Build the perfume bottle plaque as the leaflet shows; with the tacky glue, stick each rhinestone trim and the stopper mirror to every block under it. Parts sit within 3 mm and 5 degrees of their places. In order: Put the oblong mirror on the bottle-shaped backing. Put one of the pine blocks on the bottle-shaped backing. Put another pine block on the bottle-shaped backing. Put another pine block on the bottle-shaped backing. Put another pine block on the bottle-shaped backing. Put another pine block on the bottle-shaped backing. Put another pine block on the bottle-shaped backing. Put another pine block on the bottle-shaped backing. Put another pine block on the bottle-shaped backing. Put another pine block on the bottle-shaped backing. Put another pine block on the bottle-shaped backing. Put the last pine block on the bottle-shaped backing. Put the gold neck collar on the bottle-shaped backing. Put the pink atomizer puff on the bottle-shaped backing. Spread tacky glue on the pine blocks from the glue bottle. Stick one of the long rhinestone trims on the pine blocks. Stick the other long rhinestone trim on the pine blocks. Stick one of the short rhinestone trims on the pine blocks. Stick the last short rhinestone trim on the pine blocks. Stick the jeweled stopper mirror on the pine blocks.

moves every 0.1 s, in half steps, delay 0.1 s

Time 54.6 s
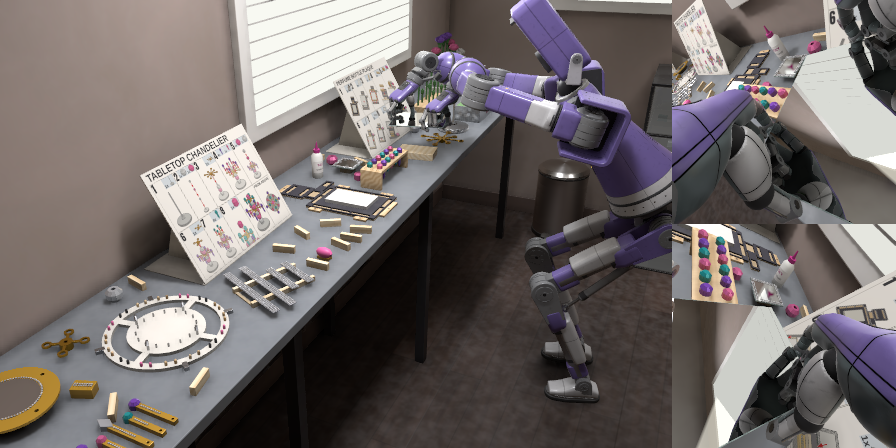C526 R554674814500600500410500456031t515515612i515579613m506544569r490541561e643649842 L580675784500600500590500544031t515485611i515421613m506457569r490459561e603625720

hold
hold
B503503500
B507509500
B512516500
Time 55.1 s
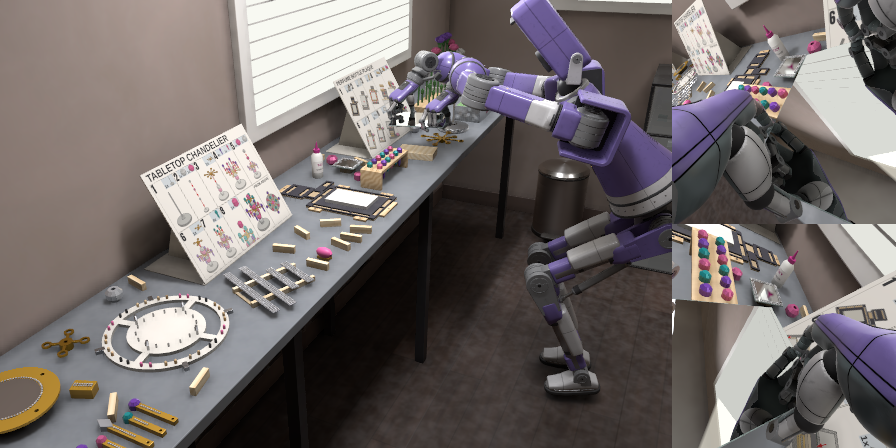C526 R554675813500600500410500456031t515515612i515579613m506544569r490541561e642649840 L580675783500600500590500544031t515485611i515421613m506457569r490459561e602625718

B516522500
B520526501
B523530501
B525533500
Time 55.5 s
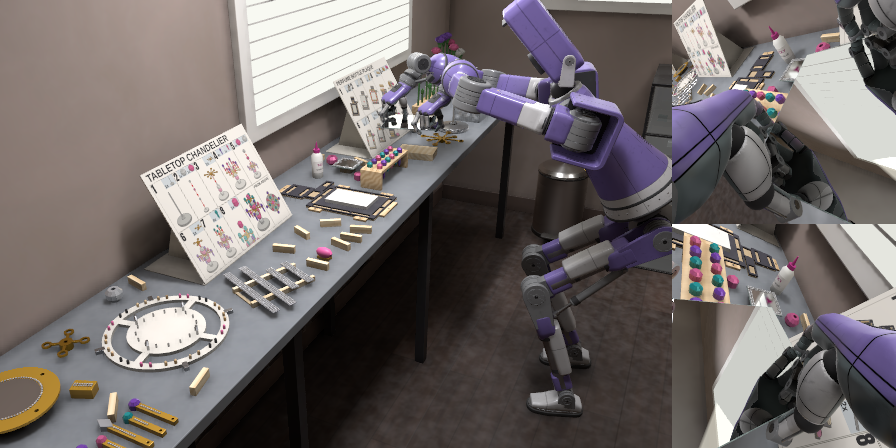C526 R544675805500600500410500456031t515515612i515579613m506544569r490541561e631649831 L570675775500600500590500544031t515485611i515421613m506457569r490459561e592625709

B527535500
B526534501
B526534501
B525532500
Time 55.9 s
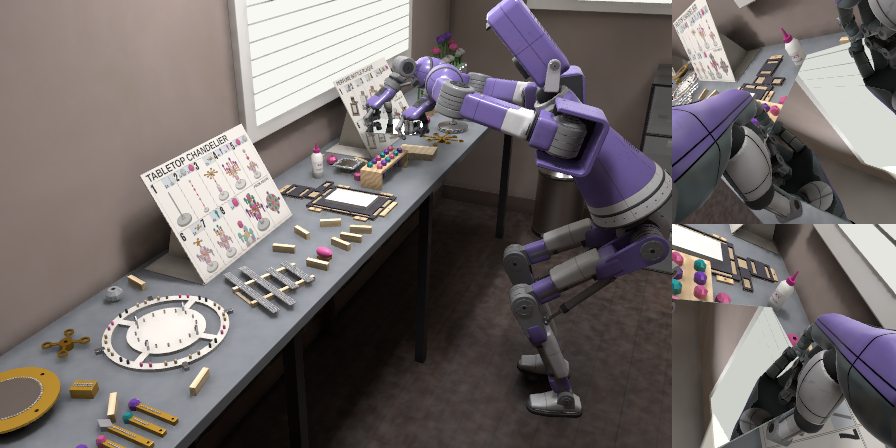C526 R530675792500600500410500456031t515515612i515579613m506544569r490541561e617649819 L556675762500600500590500544031t515485611i515421613m506457569r490459561e577625697

B522529500
B518524500
B515519500
B510513500
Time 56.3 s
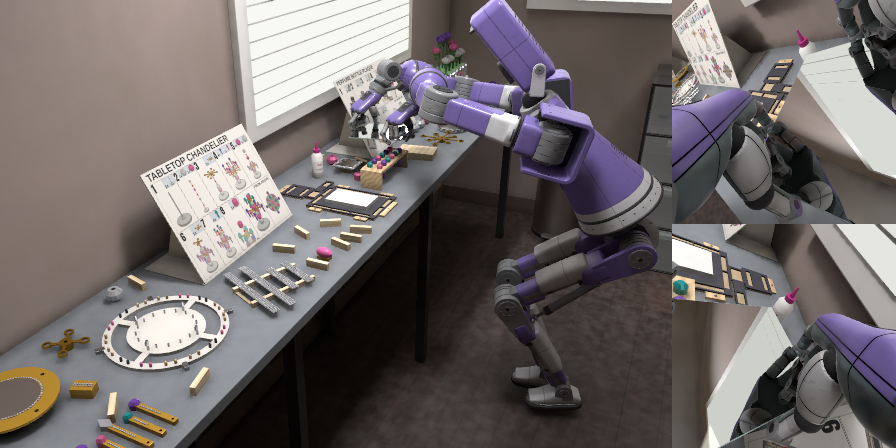C526 R517675781500600501410500456031t515515612i515579613m506544569r490541561e606649810 L543675752500600500590500544031t515485611i515421613m506457569r490459561e567625688

B505507500
hold
hold
hold
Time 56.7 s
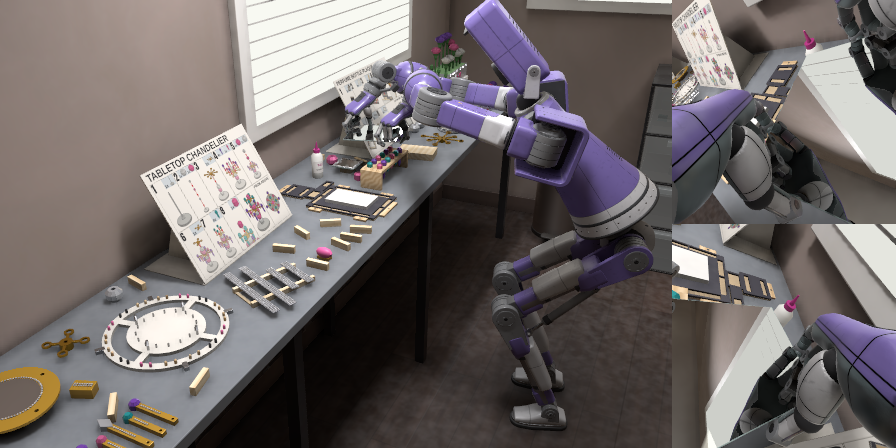C526 R516675780500600500410500456031t515515612i515579613m506544569r490541561e605649808 L542675750500600500590500544031t515485611i515421613m506457569r490459561e565625686

hold
hold
R494500479500502500500 L493500477500502500500
R488500453 L484498452
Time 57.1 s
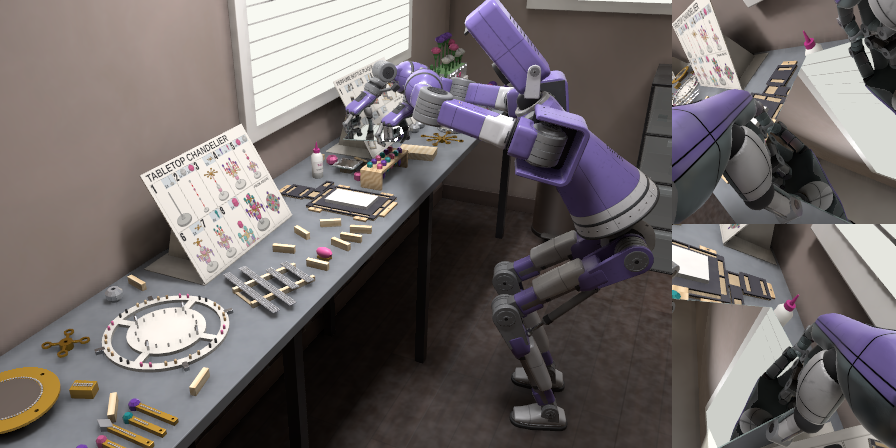C526 R516675780500600500410500456031t515515612i515579613m506544569r490541561e604650808 L542675750500600500590500544031t515485611i515421613m506457569r490459561e564625684

R482498432500504500500 L475498430502504500500e479476431
R478498423500506500500 L473500420e483468418
R477498419 L472498414500504498500
R477500419500504502500 L472500414500506498500
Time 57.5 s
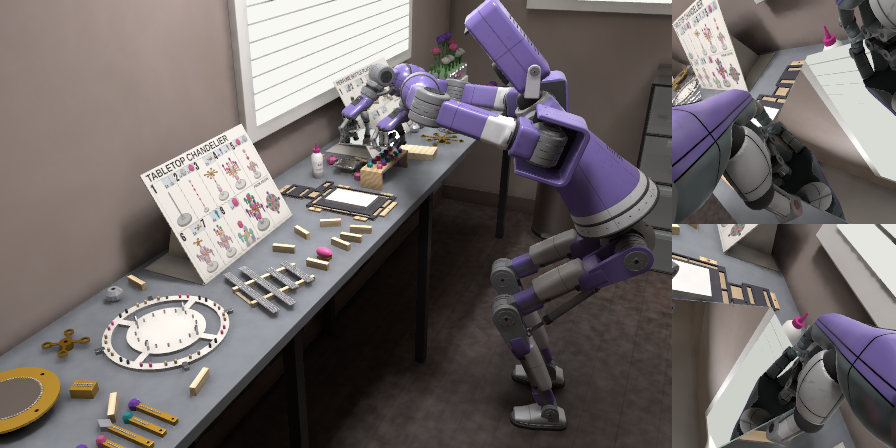C526 R511675765500600500409500459031t515515612i515579613m506544569r490541561e597649801 L537675734500600501591500541031t515485611i515421613m506457569r490459561e560621667

R477500419500506500500 L470498414500506500500
R478500417500506500500 L471500412498506500500e497496411
R477498419500506502500e466490454 L472500416498504498500e503496416
R476498417e465488450 L472498416500504498500e504500413
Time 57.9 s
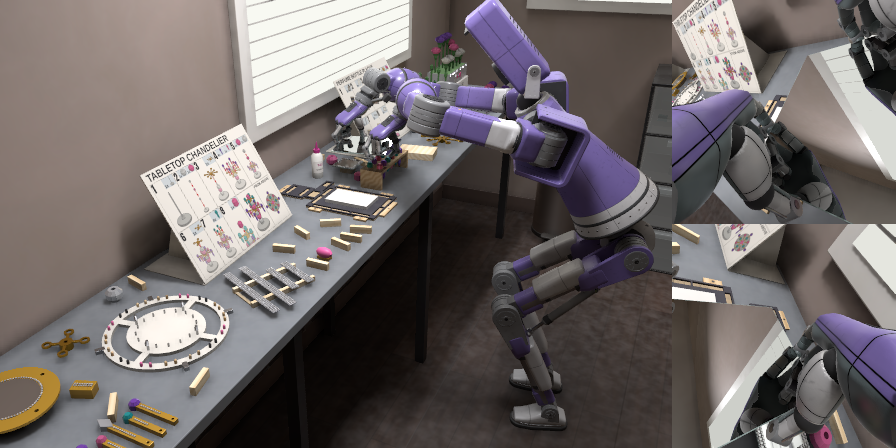C526 R506675747501600500407501463031t515515612i515579613m506544569r490541561e589648791 L530675715500600500593500537031t515485611i515421613m506457569r490459561e559621647

R477498419498504500500e466490446 L470498416500504500500e510506412
R479502419500506500500e467494442 L470500414500504500500e514508413
R479502421500506502500e471492441 L472504416500506498500e520510420
R480510425500506502500 L473510420500506500500e521522424
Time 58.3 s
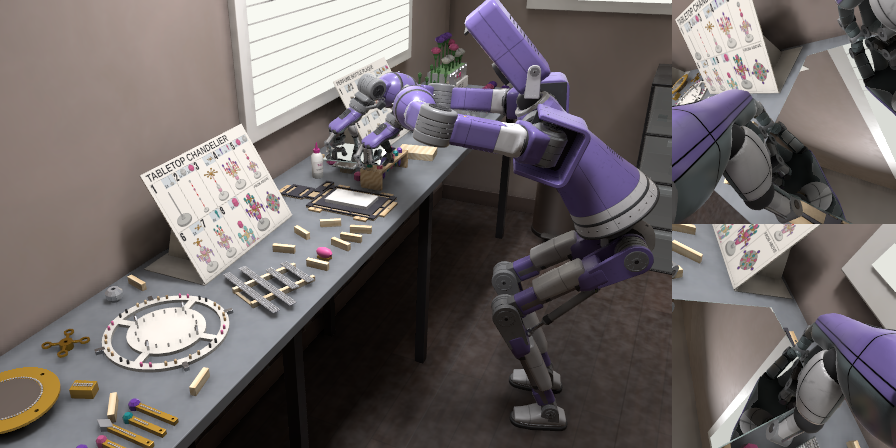C526 R501675729500600500406500467031t515515612i515579613m506544569r490541561e581646778 L524675697500600500594500534031t515485611i515421613m506457569r490459561e562623628

R483524440 L479524439
R487536458 L485536458500502500500
R493544477 L491544477
R498550488 L496550489
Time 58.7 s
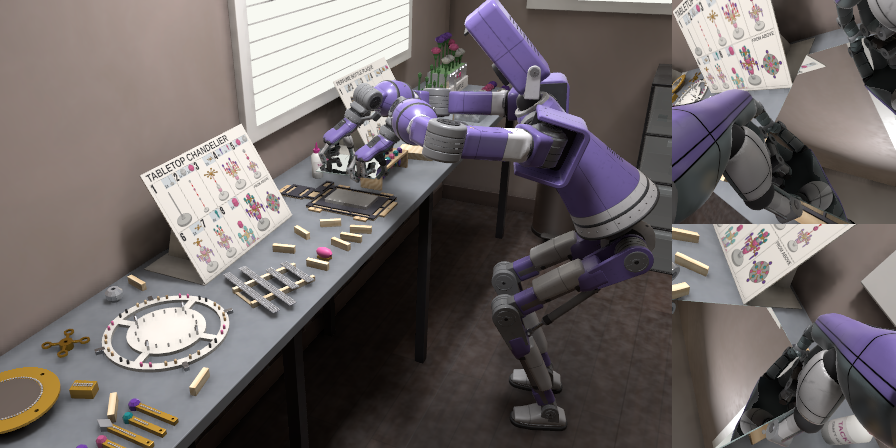C526 R498681718500600500405500469031t515515612i515579613m506544569r490541561e579649770 L520681684500600501595500531031t515485611i515421613m506457569r490459561e565629619

R499550496 L499550494
R500552498 L500552498
R500550500 L500550500
R500546500e504518501 L500544500e495516505
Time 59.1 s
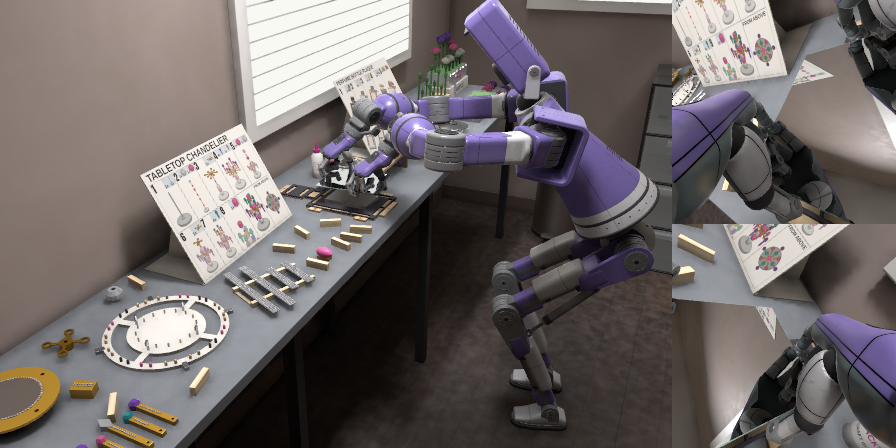C526 R498692717500600500405500469031t515515612i515579613m506544569r490541561e579655770 L519692683500600500595500531031t515485611i515421613m506457569r490459561e564635619

R500528502 L500526502
L500508502
R502500500
hold
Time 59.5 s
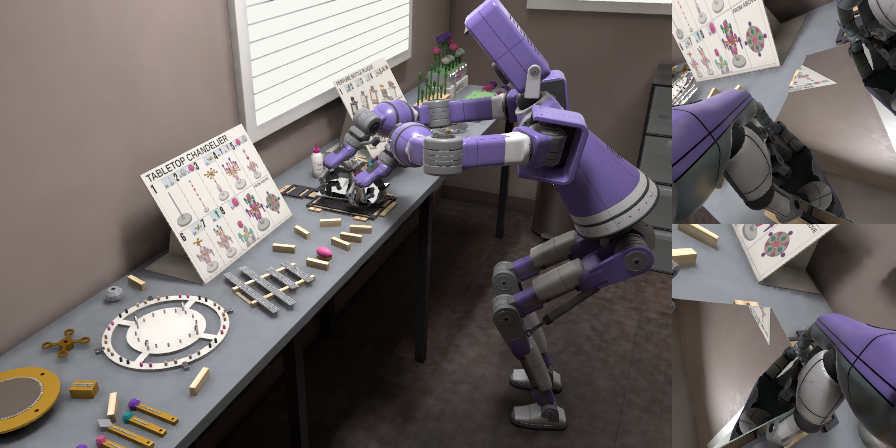C526 R498697717500600500405500469031t515515612i515579613m506544569r490541561e580656770 L519697684500600500595500531031t515485611i515421613m506457569r490459561e564636619

hold
hold
R496506499500504500500 L493502495500502500500
R491512498500506500500 L488508492500504500500
R493512497 L491512494500504500500
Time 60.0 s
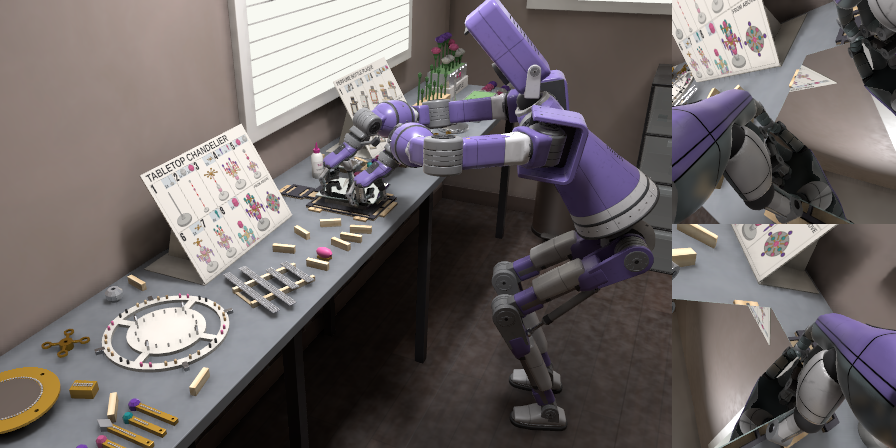C526 R497698716500600500404500471031t515515612i515579613m506544569r490541561e579657769 L518698683500600500595500530031t515485611i515421613m506457569r490459561e564636618

R496510499 L495510497
R498510500t500500499 L498508500
R500508500 L500508500
R500504500
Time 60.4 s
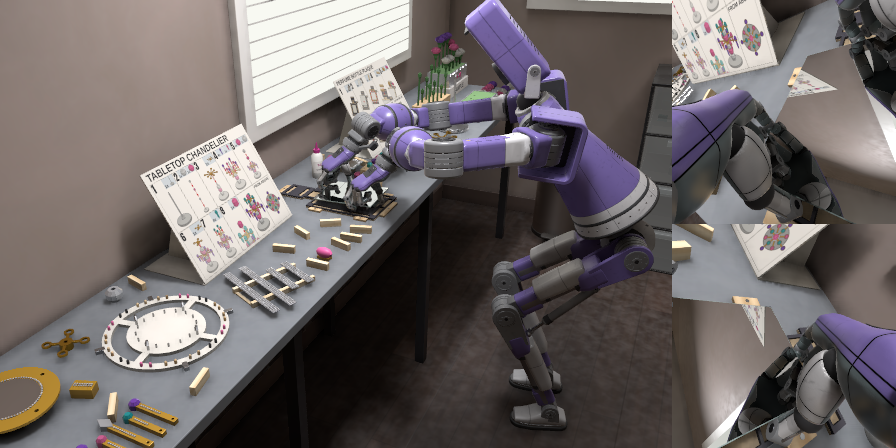C526 R496700716500600500404500471031t515515611i515579613m506544569r490541561e579658768 L517700682500600500596500529031t515485611i515421613m506457569r490459561e564637618

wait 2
L500500500
hold
R500502502t500499501i500501500m500500501r500500501 L504500497t500501501m500500501r500500501
R499502506t500497502i500503501m500500504r500499503 L505500493t500503502i500498501m500500504r500501504
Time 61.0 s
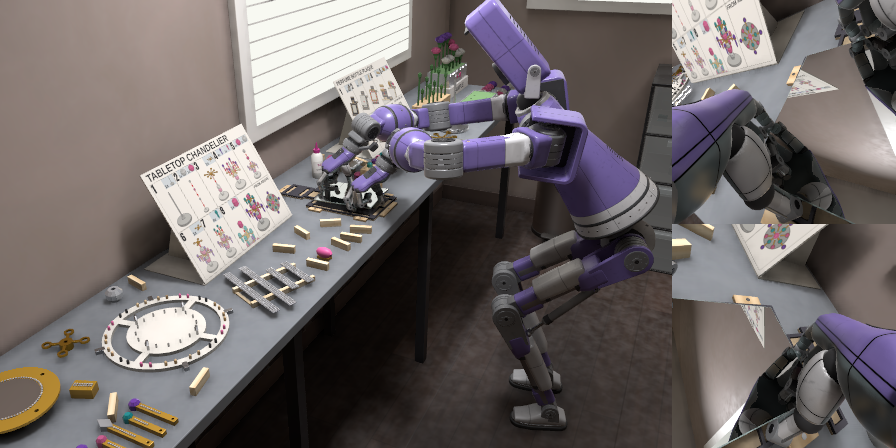C526 R496701716500600500404500471031t515515611i515579612m506544569r490541561e579658768 L518700682500600500596500529031t515485611i515421612m506457569r490459561e564637618

R498500511500498500500t500496502i500504502m500500505r500499505 L507500492t500504502i500497501m500500505r500501505
R498502511m500500504 L507500492500498500500t499503502i500496502m500500504
R498502511t499496501i500502501 L505500493t499503501i500498501
R500504510t498496501 L505500493
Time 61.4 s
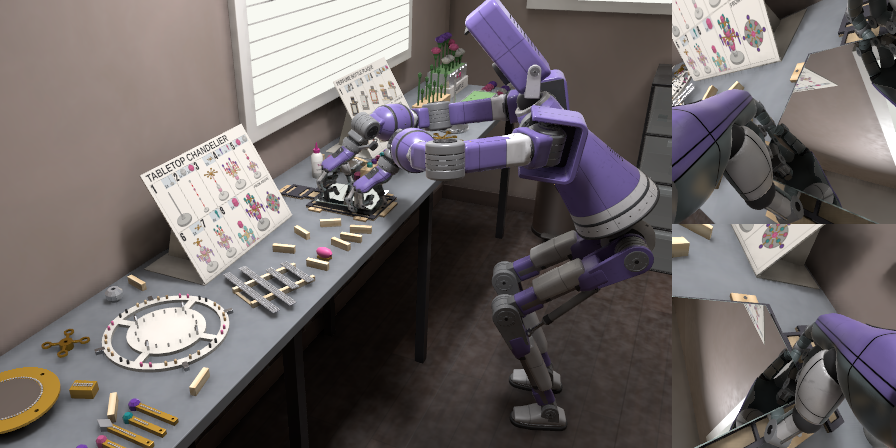C526 R496700718500600500404500470036t516512612i515583614m506543574r490540566e580658769 L519700680500600500596500530037t515489613i515417614m506457574r490460566e565638616

R500502510500498500500 L507502492
R500502508t499498501 L507500492500498500500
R497500507t501500501 L505500493
R498502509 L505500493
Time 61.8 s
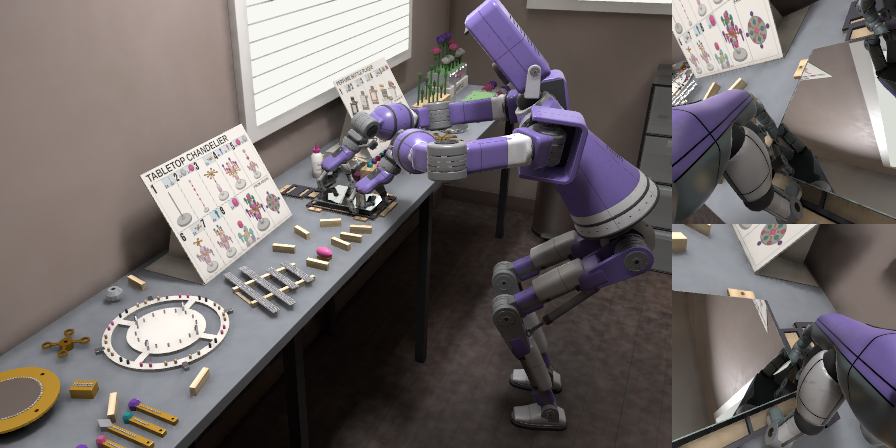C526 R496701720500600500405500470038t516510614i515583614m506543574r490540566e580658770 L520700679500600501595500530037t516489613i515417614m506457574r490460566e566638615

Rt499500500
L502502498
hold
Rt497500500
R500502502 L500500500
R500496502i499501500 L498494502
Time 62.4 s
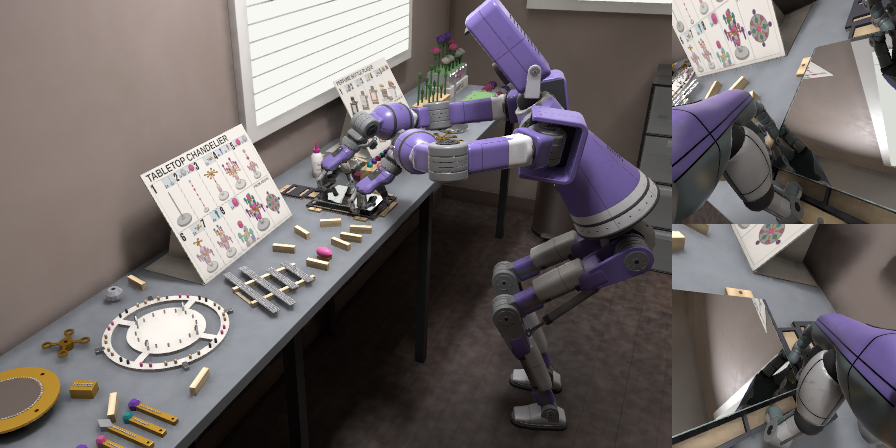C526 R496700720500600500405500470037t516511613i515583614m506543574r490540566e580658771 L521700678500600500595500531037t515489613i515417614m506457574r490460566e566638614

R502490500 L499488506
R503490493 L498490509
R502494489t501500500 L496496509
R501498487 L496500511
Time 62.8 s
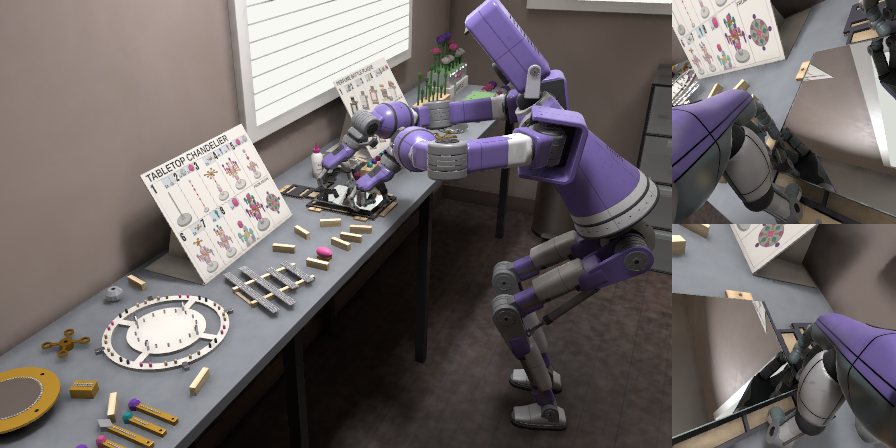C526 R496699719500600500405500470037t514511614i514583614m506543574r490540566e580657771 L520698680500600500595500530038t515490613i515417614m506457574r490460566e565637615

R502500489i501499500 L496500511e494492511
R503500493
hold
Lt500499500
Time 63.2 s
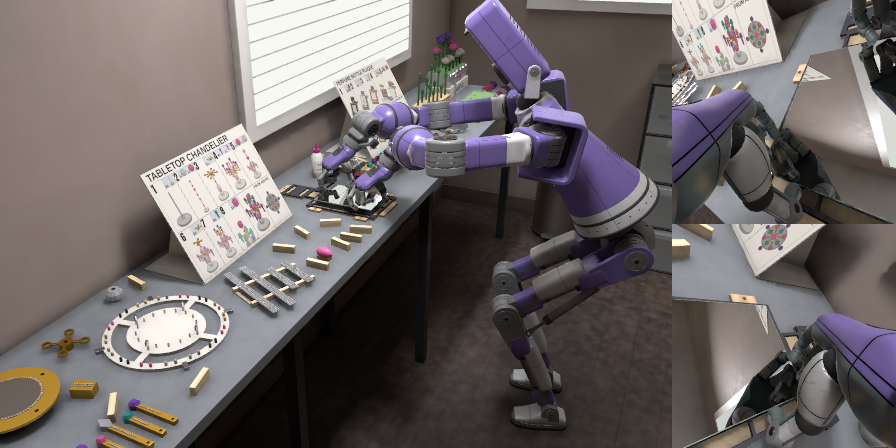C526 R496699718500600500405500470037t514511613i515583614m506543574r490540566e580658770 L520698681500600500595500531037t514489613i515417614m506457574r490460566e565636617

hold
Ri500499500 Lt501499500
R502500500 L498500500500502500500
R502500502500502500500t502500500
Rt502500499 L498500502500502500500
hold
Li501501500
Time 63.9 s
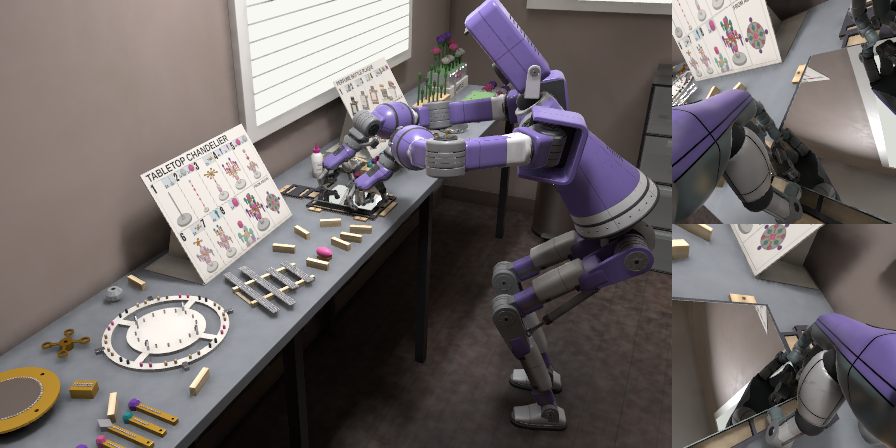C526 R497699719500600500404500470038t515511613i515583614m506543574r490540566e580658771 L519698681500600500596500529037t515489613i515417614m506457574r490460566e565636617

L500500500
R500500502t502499502i501500502 Lt501501502i501500502
R498498509t502498503 L502498491
R495492517t501498503i500500502 L505492485t501501502i501499502
R495470515t499499501i500500501 L505472487
R498446509t499500500 L503448493i500499500
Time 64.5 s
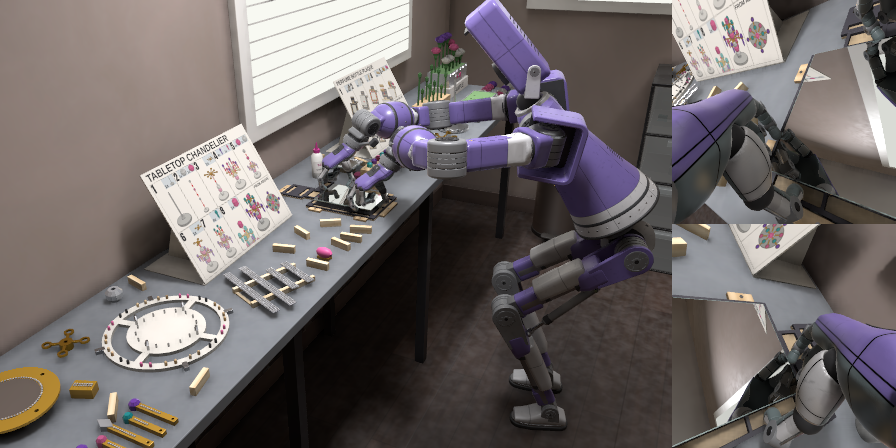C526 R496696721500600500404500470040t516509616i515584617m506543574r490540566e580656772 L520696679500600501596500529039t516491616i516416617m506457574r490460566e566635614

R500434502t499501500e494460501 L500434498t499500500i499500500
R500438500 L500436500
R500462500 L500460500
R500486500
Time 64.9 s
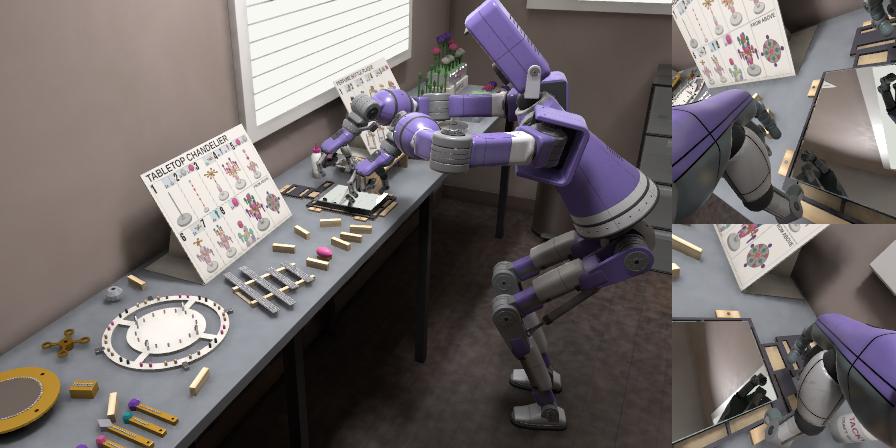C526 R496684721499600500404500470039t515510616i515584617m506543574r490540566e579650772 L520683679500600501596500529039t515491616i515416617m506457574r490460566e567630613

hold
hold
hold
hold
R522484518500498500500 L491500469500490500500t501495492i501505492
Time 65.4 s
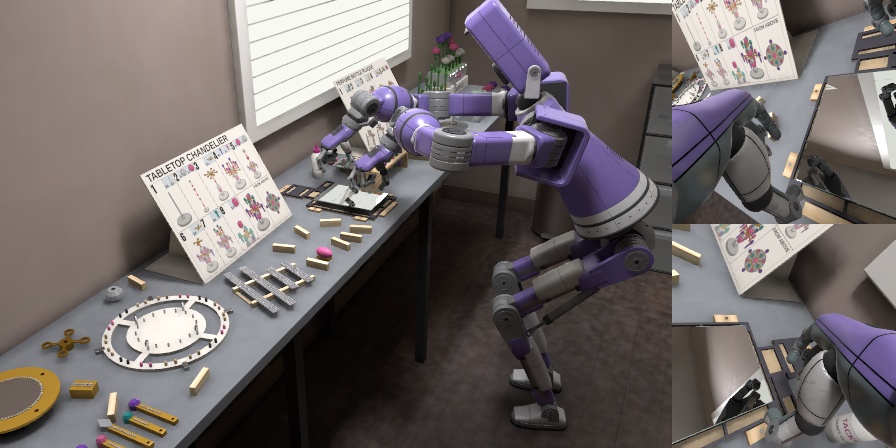C526 R496684721500600500404500470039t515510616i515584617m506543574r490540566e579649772 L520683679500600500596500529039t515491616i515416617m506457574r490460566e567630613

R547466537500494500500 L482500434500480500500t502489491i502511491
R565464554500492498500 L479498412500474500500t502489493i502511493
R579472563500490498500 L475498399500470500500t501490497i501510498
R583478566500490498500e556500590 L472498398500470500500t501490499e533496460
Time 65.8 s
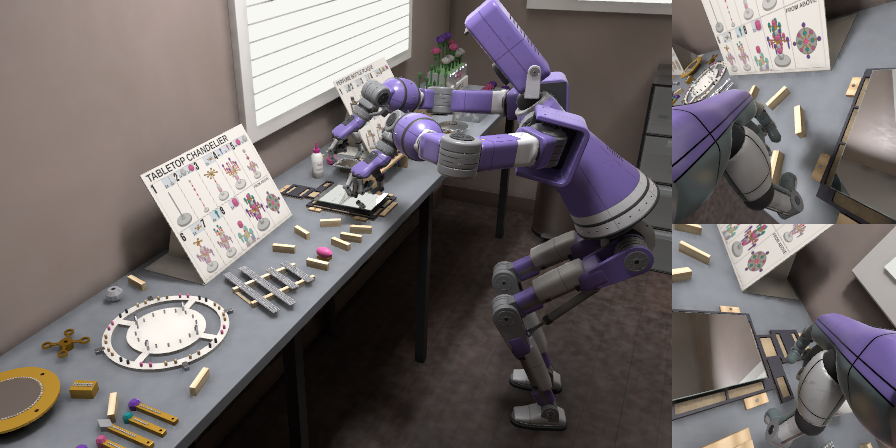C526 R509677732499600500406499465039t515510616i515584617m506543574r490540566e587650788 L516683661500600501589500546021t517479607i517428608m506457574r490460566e573633605

R586480568500490498500e563496587 L472498398498468500500i500505500e529494465
R586480570500490498500 L474504395498466500500t500501500i500501499e526506470
R584484568500490498500 L475514401500468500500t500504499i501503499m500500498r500500498e523514473
R586484570500488498500 L478526413500472500500t500501500i500503500m500500501r500500501e515514483
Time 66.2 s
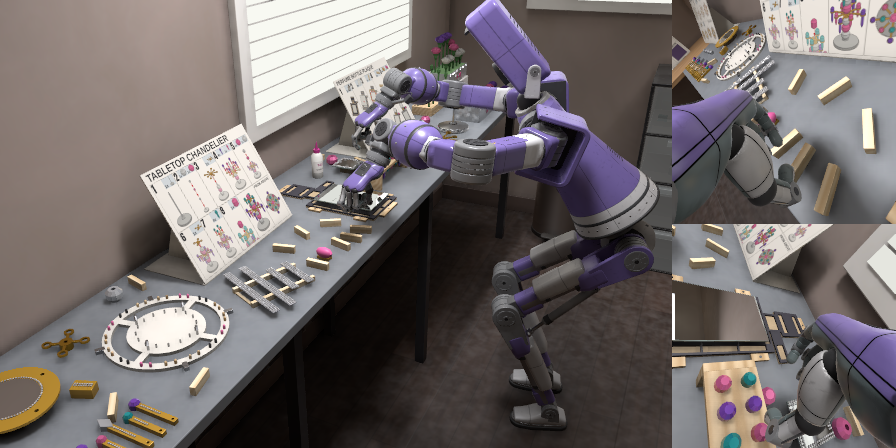C526 R527673746499600500409499459039t515510616i515584617m506543574r490540566e601649805 L510684639500600501575500566015t517475607i517433607m506457574r490460565e579633598

R589482571500488498500 L482532432498476500500t500497500m500500501r500500501e508512490
R589480571500490498500 L490522463498486500500
R589482571501490496500 L498508488t500498499i500502499m500500499r500500499
R588482569501490496500 Lt500499500i500500499m500499500r501500500
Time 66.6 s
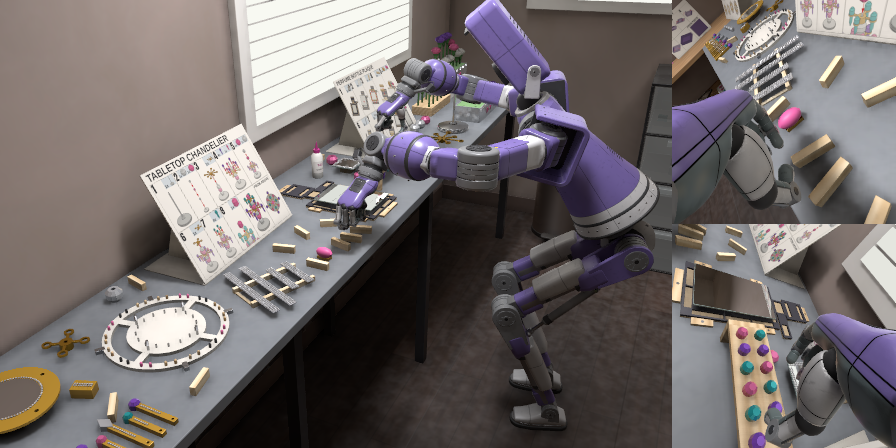C526 R546669761499600500412499452039t515510616i515584617m506543574r490540566e620648818 L508689629500600500567500574011t517472606i517435608m506457574r490460566e580635596

R584482568500490498500 Lt500500499i500502499r500500499
R574484560500490498500 Lt501499500i500499500m500500501r500500501
R564486550500492498500
R537492529500494498500 Li500499501
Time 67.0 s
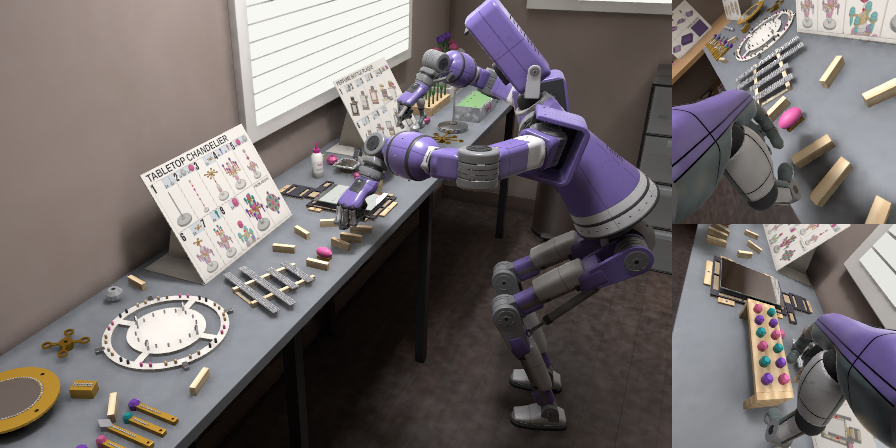C526 R562665774499600500416499446039t515510616i515584617m506543574r490540566e640646824 L508689629500600500567500574010t518471606i518435607m506457574r490460566e580635596

hold
R500500502 L498502500
hold
hold
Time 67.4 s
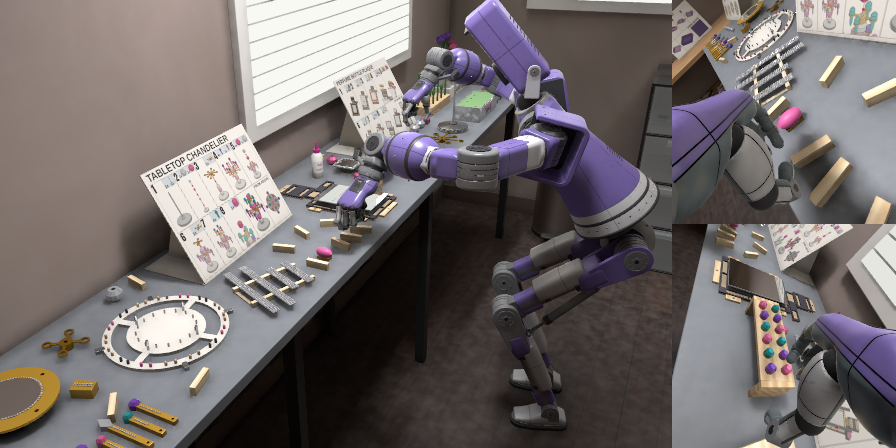C526 R564665776500600500417500445039t515510616i515584617m506543574r490540566e642645825 L508689629500600500567500574010t518471606i518435608m506457575r490460567e580635596

hold
L484518499
L469534500500498500500
L467540501
L476536501500498500500
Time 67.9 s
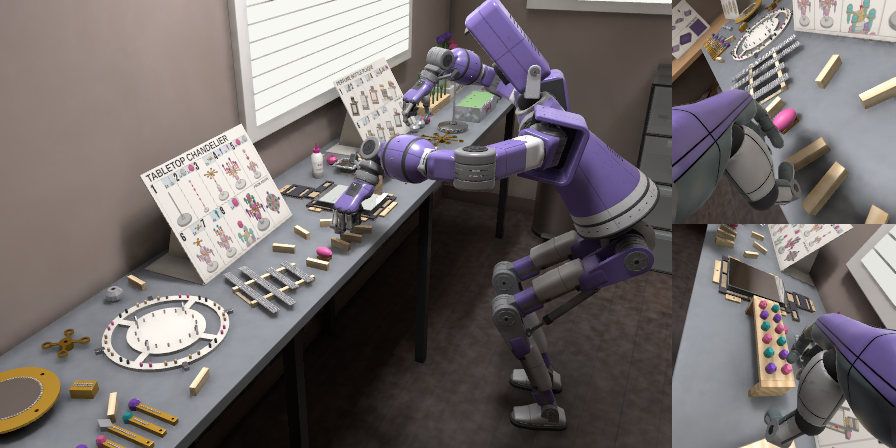C526 R564665776500600500416500445039t515510616i515584617m506543574r490540566e642645825 L503694629500600500567500575010t518471606i518435608m506457575r490460567e577637599

L487530499
L494524499
L500516500
L500506500
